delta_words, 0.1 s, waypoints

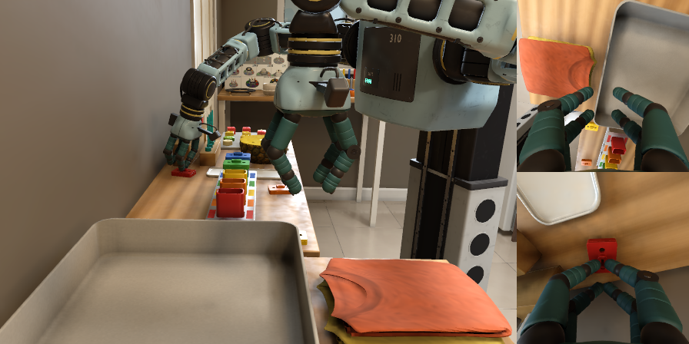R -209 335 1168, -29 95 11, -34 0 -94, 4, tips 18 -10 131, 19 10 130, -19 8 129, -19 -6 129. L 63 167 525, 0 100 0, -98 0 -18, 25, tips 19 21 131, 19 -21 131, -19 -20 131, -19 21 131. Base. Camera 367, 0 29 96, 100 -1 0

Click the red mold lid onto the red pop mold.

R up 2 tipaway 0 close 4t500500500i500498500m500499500r500501500 L right 0 tipaway 0 open 1t500499500i500500500m500500500r500499499 B500500500
